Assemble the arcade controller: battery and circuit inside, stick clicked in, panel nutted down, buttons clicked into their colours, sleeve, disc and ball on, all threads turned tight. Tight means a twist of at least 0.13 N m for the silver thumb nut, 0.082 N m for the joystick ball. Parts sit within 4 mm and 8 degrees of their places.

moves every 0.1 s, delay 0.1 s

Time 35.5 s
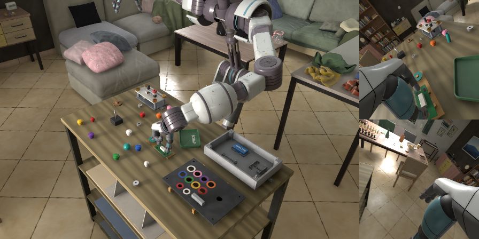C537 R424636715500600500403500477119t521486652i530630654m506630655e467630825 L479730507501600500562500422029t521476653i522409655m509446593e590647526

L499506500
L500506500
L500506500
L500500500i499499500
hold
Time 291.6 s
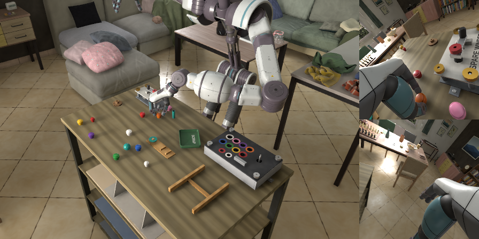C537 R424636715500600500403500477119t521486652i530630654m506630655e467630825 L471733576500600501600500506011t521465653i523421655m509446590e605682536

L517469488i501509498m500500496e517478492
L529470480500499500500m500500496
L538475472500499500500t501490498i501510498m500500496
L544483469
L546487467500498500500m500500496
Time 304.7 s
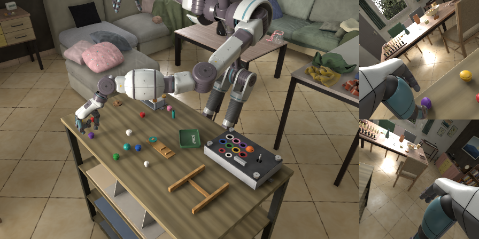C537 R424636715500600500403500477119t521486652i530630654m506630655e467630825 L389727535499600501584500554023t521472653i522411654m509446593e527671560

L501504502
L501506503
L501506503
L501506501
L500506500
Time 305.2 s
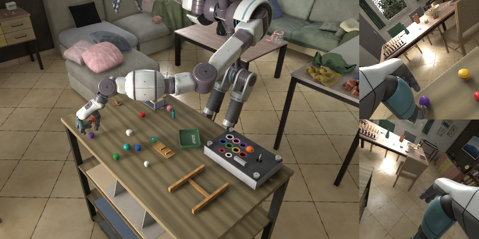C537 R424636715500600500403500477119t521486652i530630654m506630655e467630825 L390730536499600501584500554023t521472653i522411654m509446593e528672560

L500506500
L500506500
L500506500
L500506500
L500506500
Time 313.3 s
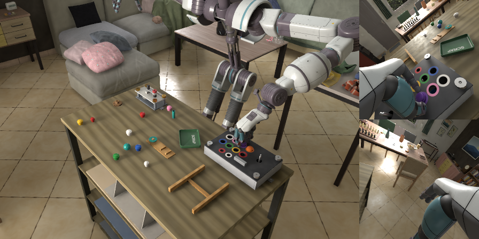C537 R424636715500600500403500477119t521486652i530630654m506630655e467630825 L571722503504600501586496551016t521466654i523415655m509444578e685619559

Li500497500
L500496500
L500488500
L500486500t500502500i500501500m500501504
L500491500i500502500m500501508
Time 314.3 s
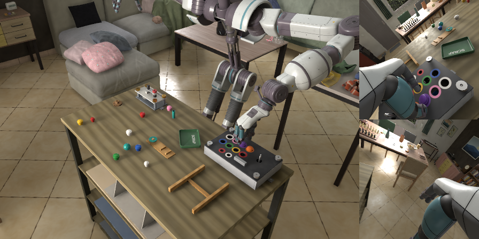C537 R424636715500600500403500477119t521486652i530630654m506630655e467630825 L571718503504600501586496551019t521469654i523414655m508446591e686617561

L499500499499500504500t500495500
Li500504500
Lt500497500i500504500
L500501500t500496500i500504500
L500501500t500496500i500504500
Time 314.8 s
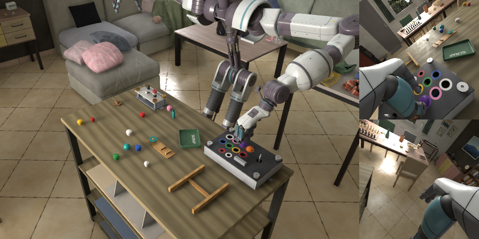C537 R424636715500600500403500477119t521486652i530630654m506630655e467630825 L570718503500600501586500551010t521463653i523419655m509446593e687617561

Lt500496500i500504500
L500501500t500496500i501504500
Lt500496500i501504500
Lt500496500i501504500
Li500504500
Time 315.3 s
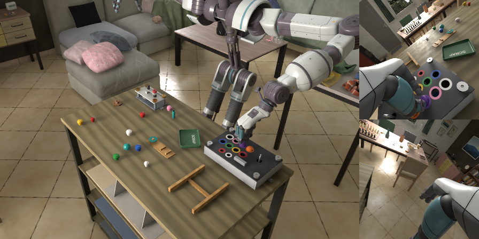C537 R424636715500600500403500477119t521486652i530630654m506630655e467630825 L570719503500600501586500551001t522457653i524425655m509446593e687617561

L500501500t500497499i500503499
L500503500t501487496i502513496m500500497
L500506500t499500500i500501500m499500500
L500508500t501494498i501506498m500500499
L500511500t500501500i500499500m500500496
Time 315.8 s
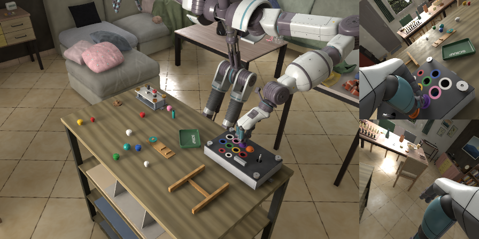C537 R424636715500600500403500477119t521486652i530630654m506630655e467630825 L570720503500600500586500551000t522451652i525432654m508446591e686617561

L500514500t500497499i500502499
L500517500t501496499i501503499m500500496
L500517500i501505499m500500497
L500516499t501495499
L500508499t501494499i501507498m500500499
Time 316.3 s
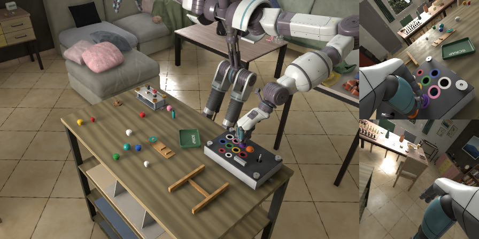C537 R424636716500600499403500477119t521486652i530630654m506630655e467630825 L570720503499600500586501551000t521451651i525431654m509446586e686618560

L501501499t501493498i501508497
L500500499t501493498
Lt502492498i502510497m500500499
L500500500t502490497i502510497m500499498
Lt502489496i502511496m500499497
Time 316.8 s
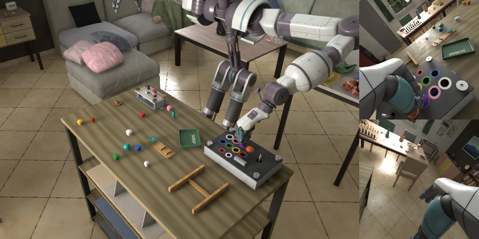C537 R424636715500600500403500477119t521486652i530630654m506630655e467630825 L570720503500600501586500551000t521451652i525432654m509446585e686617560

Lt501489496m500500497
L499496502t501492497i501509496m500500499
L496488505t500503499i499497499m500501504
L488482513500497500500t500517501i498485500m500503506e503501503
L477483524499494500500t500523502i497479502m500500508e500506499
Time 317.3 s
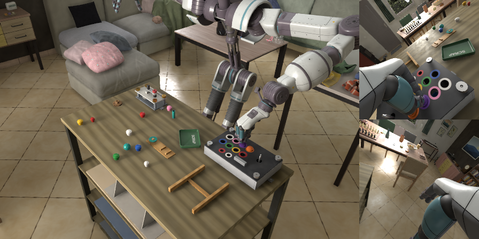C537 R424636715500600500403500477119t521486652i530630654m506630655e467630825 L569717504500600501586500551000t521451651i525431653m509446585e687616561

L467488534500492500500m500499506e496512493
L462492539500491500500m500498504e492516488
L460496540500490500500t500503500m500500503
L459499541500489500500
L459500541500488500500
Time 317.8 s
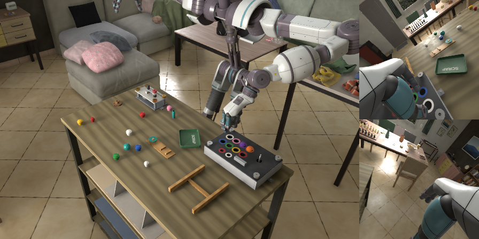C537 R424636715500600500403500477119t521486652i530630654m506630655e467629825 L555712520500600500578500562023t521472653i522412655m509446592e684623557

L459501542500487500500
L460501542500487500500
L459502542500487500500
L459502541500487500500
L459503541500487500500e437548470
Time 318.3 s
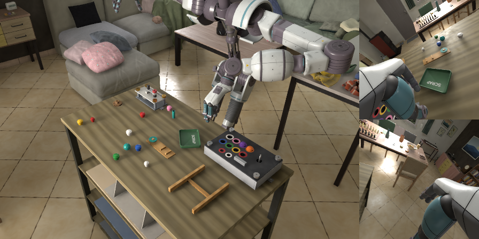C537 R424636715500600500403500477119t521486652i530630654m506630655e467630825 L533712543499600500561501579023t521472653i522412655m509446593e660645541

L459502541500488499500
L459502542500488499500
L459502543501487499500
L459503542500487499500
L459504542500488499500e411541498
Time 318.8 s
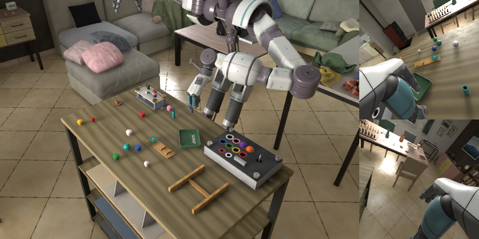C537 R424636715500600500403500477119t521486652i530630654m506630655e467630825 L513713564498600501542500591023t521472653i522412655m509446593e622669532

L459506542500489499500e411526501
L462508540500489499500e416499498
L466509535500491499500e424475495
L470510530500492499500e432463496
L473516528501493499500e438468500
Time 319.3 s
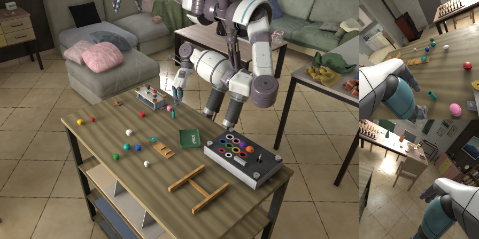C537 R424636715500600500403500477119t521486652i530630654m506630655e467630825 L495716584499600499524501597023t521472653i522412655m509446593e582668532

L473522527501493499500e441474506
L480526520501494500500e455481507
L488523511e473483504
L497517503501499500500e489490501
hold
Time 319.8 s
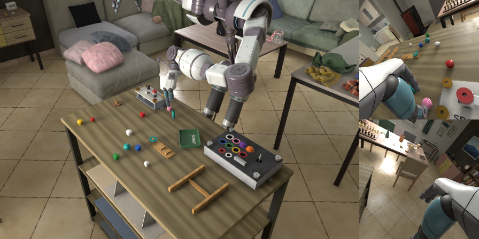C537 R423637715500600500403500477119t521486652i530630654m506630655e467630825 L485727594499600500515501599023t521472653i522412655m509446593e563658534

L501501500
L501500501500500500500
hold
hold
hold
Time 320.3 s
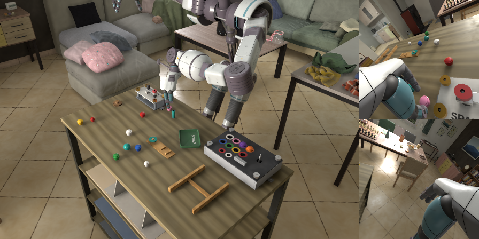C537 R424636715500600500403500477119t521486652i530630654m506630655e467630825 L485728594499600500515500599023t521472653i522412655m509446593e563658535

hold
L500501499e500497500
L500503499e498493499
L500505499e497491499
L500507500500500499500e496493500
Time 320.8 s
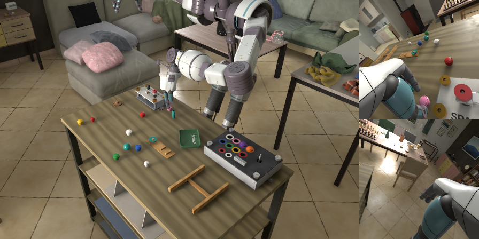C537 R424636715500600500403500477119t521486652i530630654m506630655e467630825 L485729593499600500515500599023t521472653i522412655m509446593e562656534

L500506500e497493500
L500506500e497493500
L501506500e497493499
L500506500e496493500
L500506500e496493500
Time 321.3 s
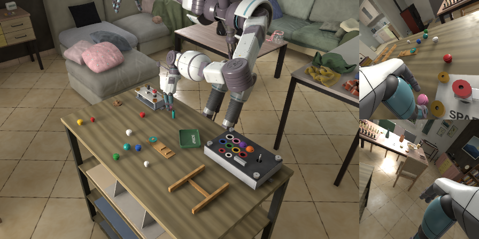C537 R424636715500600500403500477119t521486652i530630654m506630655e467630825 L486732593500600500515500599023t521472653i522412655m509446593e561653535

L500506499e497494500
Le498496500
L500501500
hold
hold
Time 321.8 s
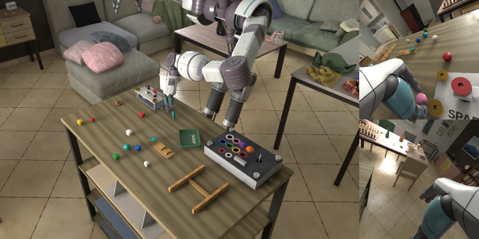C537 R424636715500600500403500477119t521486652i530630654m506630655e467630825 L486734593500600500515500599023t521472653i522412655m509446593e559651535

hold
Lt500497500i501504500
L499500501501499500500t500495500i501506500
Lt500495500i501506500
Lt500496500i500506500
Lt500496500i501506500
Li501506500
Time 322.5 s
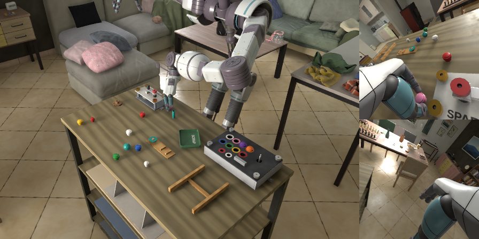C537 R424636715500600500403500477119t521486652i530630654m506630655e467630825 L485734594500600501514499599014t522467653i523419655m509446593e559651535

Lt500499500i500503499
Lt500495499i500506498m500500497
Lt501491498i501509497m500501496
L500495500t501489497i502510497
L500486500t501488497i502510497m500500496e499486498
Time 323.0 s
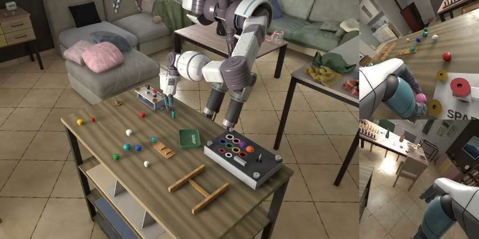C537 R424636715500600500403500477119t521486652i530630654m506630655e467630825 L485734594500600501514499599012t522466653i523422655m509446590e559651535

L504474496500501500500m500500496e501466495
L509465491500503500500m500500496e511458492
L518462483500504500500m500500496e530464488
L527466473500505500500e549472485
L535474466500505500500m500500496e563478484
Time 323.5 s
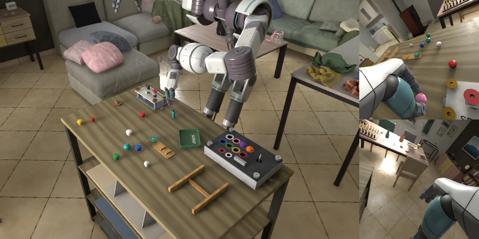C537 R423636715500600500403500477119t521486652i530630654m506630655e467630825 L490719589500600500518500598011t521466653i524421655m509446584e569635530

L538482462500505500500e570483487
L539488461500505500500m500499497e575488491
L539493460500506499500e579492495
L539496461500506500500
L539497461500506500500t502489498m500499498
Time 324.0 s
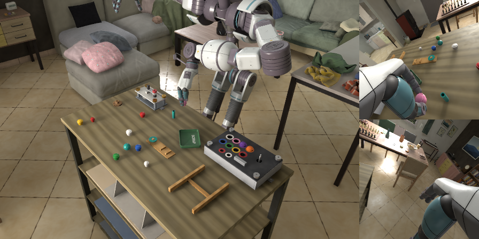C537 R424636715500600500403500477119t521486652i530630654m506630655e467630825 L508712569500600501528499596012t521466653i524421655m509445580e607630525

L540498460500506500500
L540499459500506500500
L540500460500506500500
L539499461500506501500
L539499460499506501500
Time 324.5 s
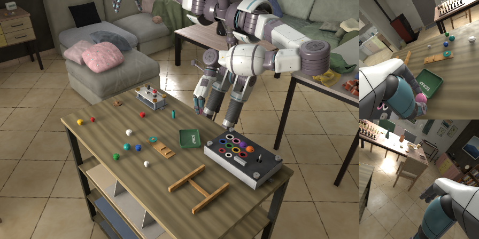C537 R424636715500600500403500477119t521486652i530630654m506630655e467630825 L528711549500600501538499593012t522466653i524421655m509445578e648633534

L539499460499506500500
L540500460500506500500
L540501460500506500500
L540502459500505501500
L539504460500505501500
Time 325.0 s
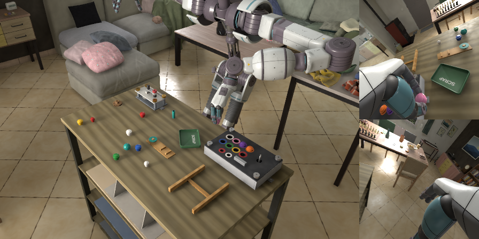C537 R424636715500600500403500477119t521486652i530630654m506630655e467630825 L547711529500600500548499588012t522466653i524421655m509445578e677636551

Re499500500 L537507462500505500500e534507531
L534511465500504500500
L525514473499503501500
L516520484
L506516494500501500500
